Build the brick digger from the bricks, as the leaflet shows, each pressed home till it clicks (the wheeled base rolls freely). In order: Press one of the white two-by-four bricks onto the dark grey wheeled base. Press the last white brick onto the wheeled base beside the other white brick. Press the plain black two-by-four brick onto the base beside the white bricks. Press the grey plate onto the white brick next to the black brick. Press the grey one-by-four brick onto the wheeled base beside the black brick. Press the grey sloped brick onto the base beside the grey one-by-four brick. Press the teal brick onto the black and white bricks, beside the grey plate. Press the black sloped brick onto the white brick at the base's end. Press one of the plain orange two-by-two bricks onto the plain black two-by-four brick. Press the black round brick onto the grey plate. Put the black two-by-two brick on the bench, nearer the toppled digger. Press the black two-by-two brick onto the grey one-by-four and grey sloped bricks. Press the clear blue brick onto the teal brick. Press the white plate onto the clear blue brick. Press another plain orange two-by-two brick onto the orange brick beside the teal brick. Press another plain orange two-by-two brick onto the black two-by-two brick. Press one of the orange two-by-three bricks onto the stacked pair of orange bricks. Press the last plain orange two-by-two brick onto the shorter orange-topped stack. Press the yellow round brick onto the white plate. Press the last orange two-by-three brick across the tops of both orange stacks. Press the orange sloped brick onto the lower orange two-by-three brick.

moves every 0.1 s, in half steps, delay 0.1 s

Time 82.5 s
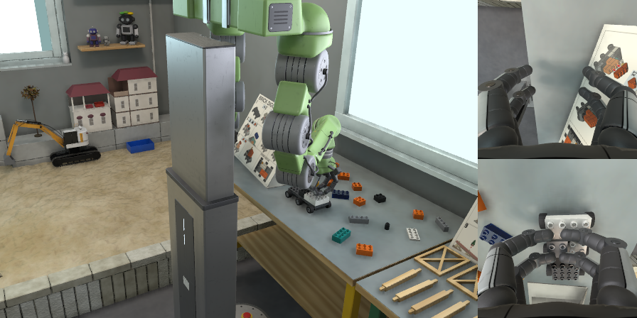C524 R576684600501600501413501450008t518488631i518512631m482510629r482490629e543629531 L484679703500600500586500552072t518544647i518456646m482457647r482543647e490621627

R499500497r500495504
R499498497m500506504
R499494497
R500490496m500504502r500498501
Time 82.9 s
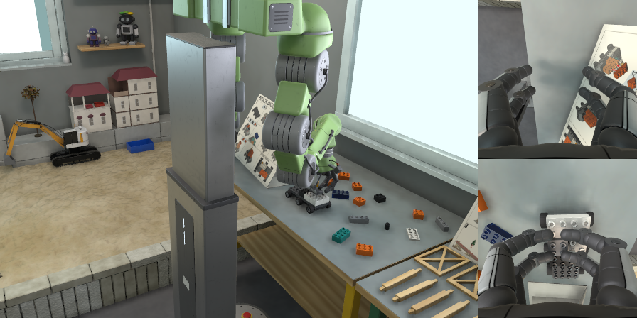C524 R577683600500600501413500450008t518488631i518512631m482513633r482487633e543628531 L485679703500600500586500552072t518544647i518456646m482457647r482543647e490621627

R500488496m500502500r500501498
R499486497m500497497r500503497
Rm500496496r500503497
Rm500496497
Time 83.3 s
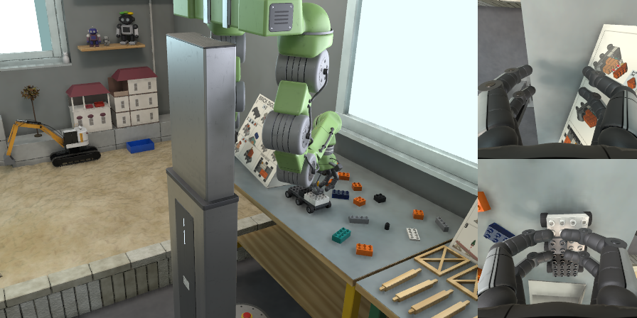C524 R577681600500600500413500450008t518488631i518512631m482516634r482486633e543628531 L485679703500600500586500552072t518544647i518456646m482457647r482543647e490621627

hold
hold
R501492498t500495500i500505500m500504500r500495500
R499484497
R499482497
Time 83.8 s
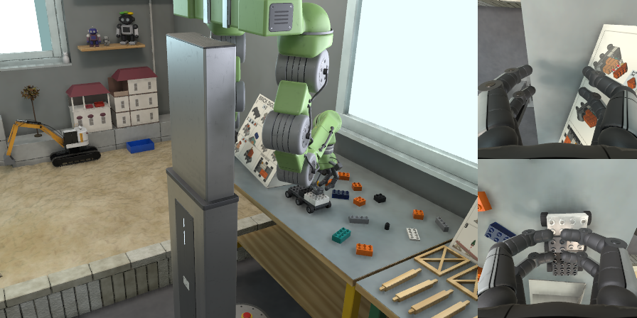C524 R577680600500600500413500450010t518487631i518513631m482513631r482487631e543627532 L485679703500600500586500552072t518544647i518456646m482457647r482543647e490621627

R498484499
R498490499
R501496498m500500499
hold
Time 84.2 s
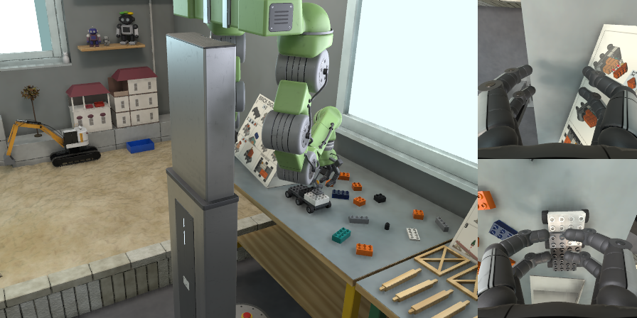C524 R577677600500600500413500451018t518483631i518517631m482517631r482483631e543627532 L485679703500600500586500552072t518544647i518456646m482457647r482543647e490621627

hold
Rm500501500
Rt500494506i500506506m500507506r500494505
Rt500479514i500524515m500524516r500477515
Rt500459517i500544517m500544517r500456517
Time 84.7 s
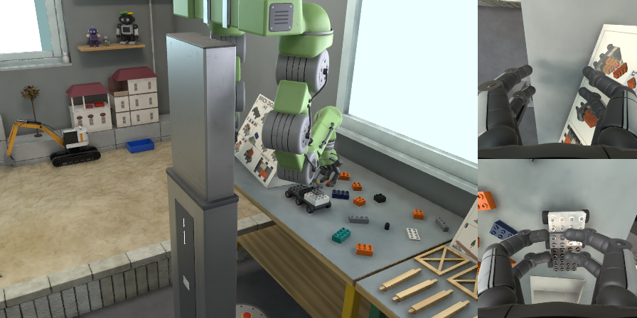C524 R577677600500600500413500450020t518482632i518518632m482518632r482482632e543626532 L485679703500600500586500552072t518544647i518456646m482457647r482543647e490621627

Rt500453510i500549509m500549509r500451509
hold
Rt500482498i500517498m500517498r500483498
Rr500494499
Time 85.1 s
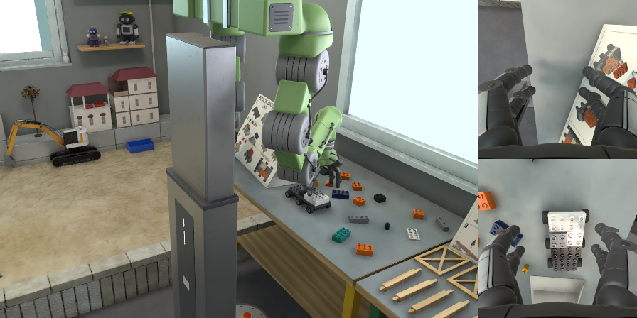C524 R577677600500600500413500450119t518433648i518568648m482568648r482432648e543626532 L485679703500600500586500552072t518544647i518456646m482457647r482543647e490621627

Rt500497499
R499498497500502500500t500504500i500497500m500497500r500503500
R507492495502514501500t500511500i500492500m500492500r500509500
R521488491502532501500t500512500i500489500m500489500r500511500
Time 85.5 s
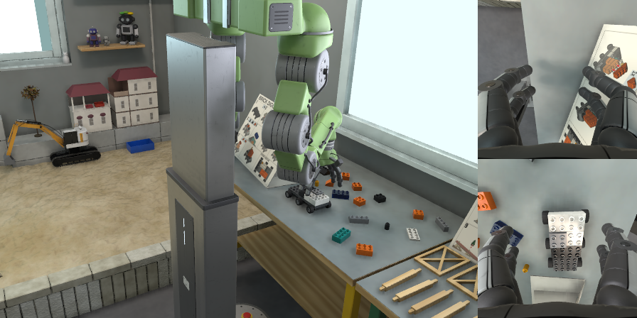C524 R577677600500600500412500452126t518429647i518572647m482572647r482428647e543626532 L485679703500600500586500552072t518544647i518456646m482457647r482543647e490621627

R555490482504554500500t500509499i500490499m500489499r500510499
R588496472506570501500t500506499i500490499m500490499r500510499
R612502465506574501500t500505500i500489500m500489500r500511500
R621504460505568498500t500505500i500495500m500495500r500505500
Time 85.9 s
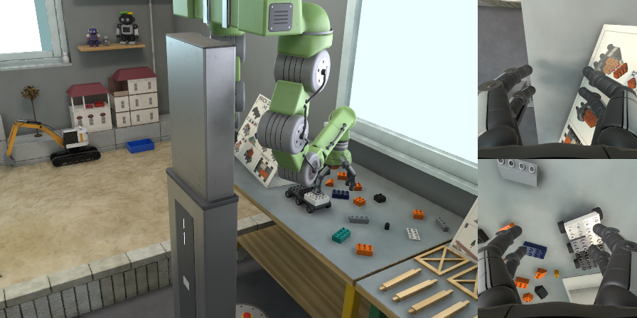C524 R590675596500600504400500491100t518442646i518558647m482558646r482442646e545627533 L484679703500600500586500552072t518544647i518456646m482457647r482543647e490621627

R623508461505562498500t500506500i500495500m500495500r500505500
R623510461505558498500t500497500i500496500m500496500r500504500
R623510461504558497500t500502501i500487500m500487500r500513500
R623510461503556495500t500501500i500499500m500499500r500501500
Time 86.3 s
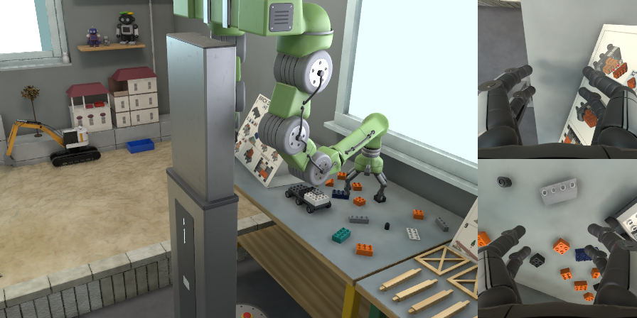C524 R616677589502600507406499535091t518444647i518551647m482551647r482449647e553629538 L485679703500600500586500552072t518544647i518456646m482457647r482543647e490621627

R623510461503554495500t500504500i500497500m500497500r500503500
R623510461503554495500t500503499i500505500m500505500r500495500
R623512461503554495500
R622512463504556493500
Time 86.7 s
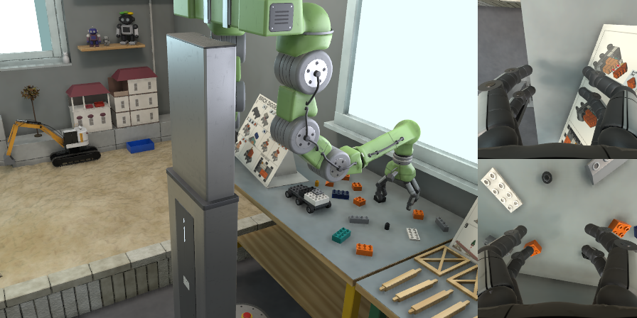C524 R642680581506600508427499568084t518449647i518549647m482548647r482451647e567628542 L485679703500600500586500552072t518544647i518456646m482457647r482543647e490621627

R622514463504558493500m500502500
R622514463502562492500
R614516465502566492500
R603516469502566492500
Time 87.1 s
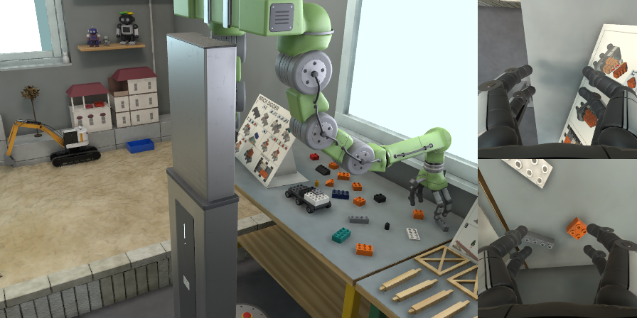C524 R667683573512599505462500593085t518449646i518551647m482551647r482449647e584623544 L485679703500600500586500552072t518544647i518456646m482457647r482543647e490621627

R572516480502554492500
R541512488499538493500
R514508496500520496500
hold
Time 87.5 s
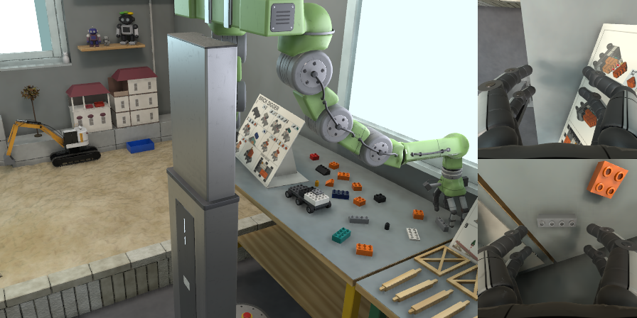C524 R681687569517599500496500600085t518449646i518551647m482551647r482449647e597616546 L485679703500600500586500552072t518544647i518456646m482457647r482543647e490621627

R498500499
hold
R498502499t500504500i500498500m500498500r500502500
R496510500t500509500i500492500m500492500r500508500
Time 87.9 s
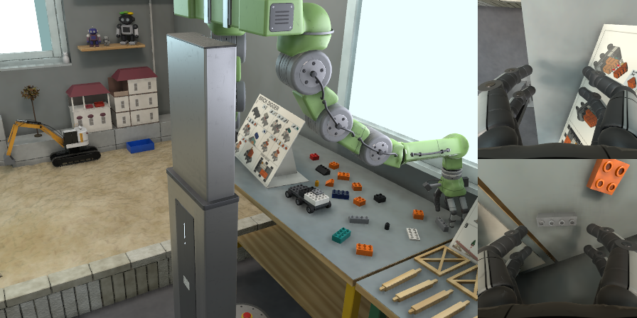C524 R681687569517598501497500600085t518449646i518551647m482551647r482449647e597616546 L485679703500600500586500552072t518544647i518456646m482457647r482543647e490621627

R494520499500498500500t500512500i500488500m500488500r500512500
R495524497i500488500m500488500r500512500
R496522498t500505500i500488500m500488500r500512500
R496514498t500506500i500488500m500488500r500512500
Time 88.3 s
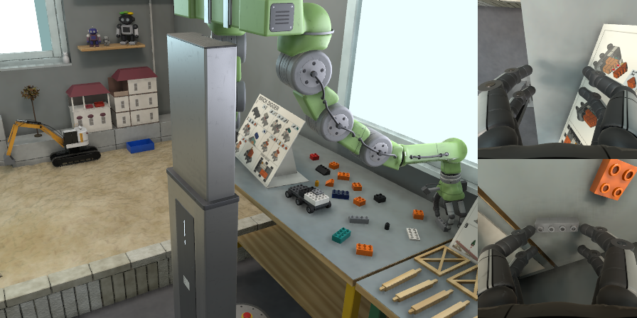C524 R680691569517598501497500600062t518461646i518539647m482539647r482461647e597616546 L485679703500600500586500552072t518544647i518456646m482457647r482543647e490621627

R498508499t500499500i500500499m500488500r500512500
Rt500501500i500499500m500495500r500504500
Rt500511498i500483496m500488496r500512496
Rt500523495i500467491m500475490r500525490
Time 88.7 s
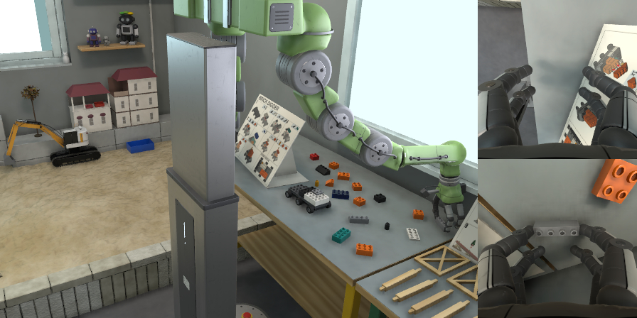C524 R680693569517599501497500600061t518461646i518538647m482528647r482472647e597616546 L485679703500600500586500552072t518544647i518456646m482457647r482543647e490621627

Rt500530492i500458485m500467485r500534485
Rm500476489r500524489
Rt500533490i500456483m500486494r500514494
hold
Rm500488495r500512495
hold
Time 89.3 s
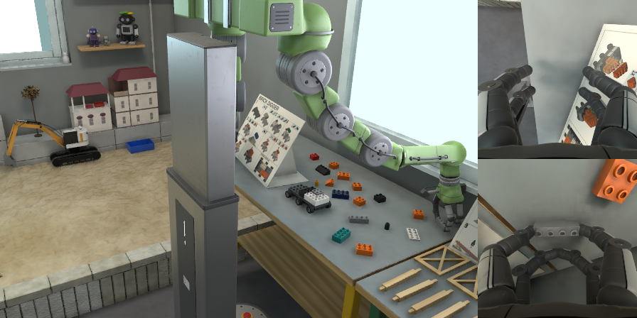C524 R680693569517598501497500600057t518463646i518536646m482506639r482495639e597616546 L485679703500600500586500552072t518544647i518456646m482457647r482543647e490621627

R498494499500498500500
R493478501500490500500
R482460504500478500500
R452450518500458500500
R420450530500440500500
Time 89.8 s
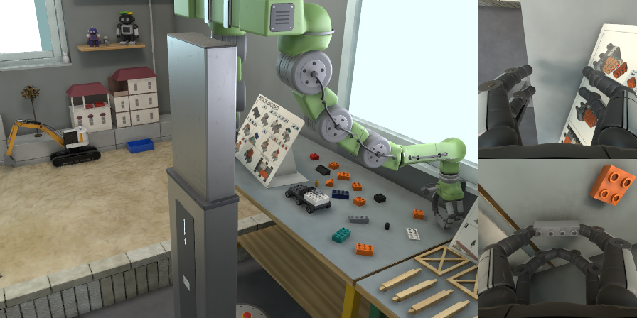C524 R679689570517598502489500599057t518463646i518536646m482506639r482495639e595618545 L485679703500600500586500552072t518544647i518456646m482457647r482543647e490621627

R397458540500434500500
R387466546499438502500
R382474548499444502500
R383480549499448502500
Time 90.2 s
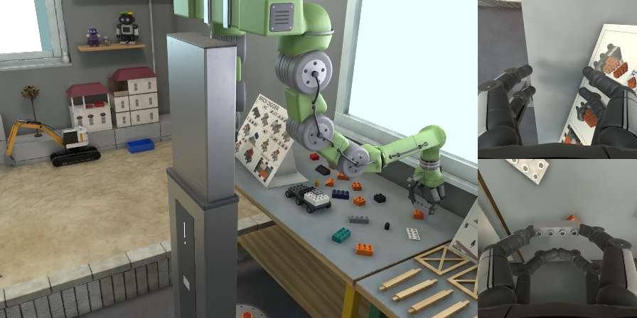C524 R660680578516598509448500586057t518463646i518536646m482506639r482495639e579625543 L485679703500600500586500552072t518544647i518456646m482457647r482543647e490621627

R383484549501450503500
R382484548501452503500
R382486548501454503500
R381488550499454502500
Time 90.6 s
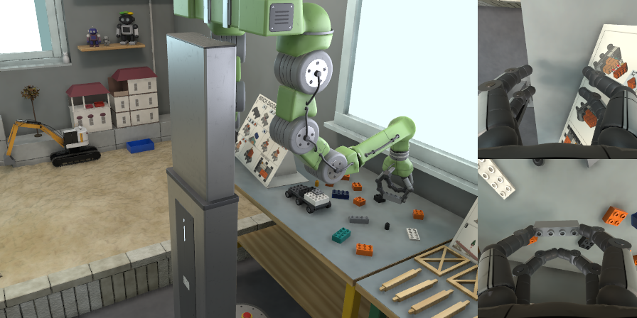C524 R636676588512598514422501562056t518463646i518536646m482506639r482495639e563629541 L485679703500600500586500552072t518544647i518456646m482457647r482543647e490621627

R381490550499454502500
R381492550501454503500
R382494548501454503500
R381496550501454503500
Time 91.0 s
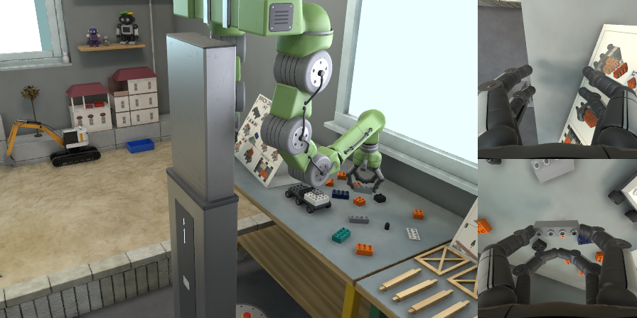C524 R611673599507598516406501534056t518463646i518536646m482506639r482495639e552630538 L485679703500600500586500552072t518544647i518456646m482457647r482543647e490621627

R379498549501452503500
R379498549501450503500
R379502549501446503500
R382510548501444503500
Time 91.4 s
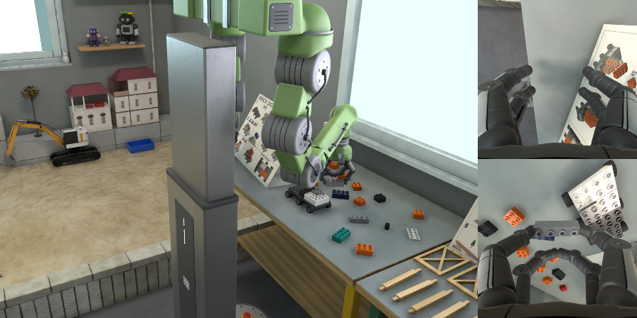C524 R587673609501599517400501501056t518463646i518536646m482506639r482495639e546631536 L485679703500600500586500552072t518544647i518456646m482457647r482543647e490621627

R391522544501438503500
R404530539501438503500
R437538525502454501500
R469540511502476501500
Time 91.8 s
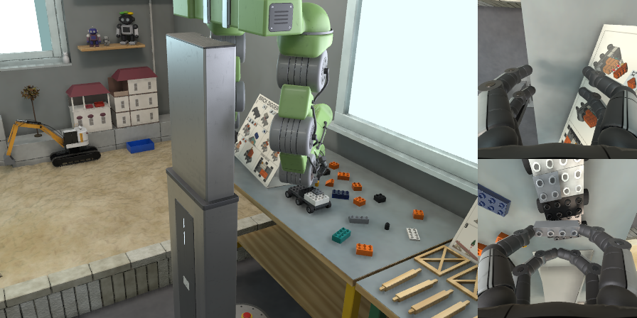C524 R564676619494599515409500460056t518463646i518536646m482506639r482495639e544631538 L485679703500600500586500552072t518544647i518456646m482457647r482543647e490621627

R488528501
R496510498
hold
hold
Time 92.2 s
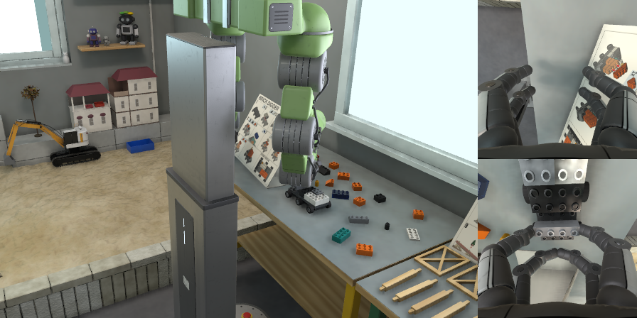C524 R560682620492599515413500450056t518463646i518536646m482506639r482495639e544632538 L485679703500600500586500552072t518544647i518456646m482457647r482543647e490621627

R499502497
R498506499
R499506497
R499504497
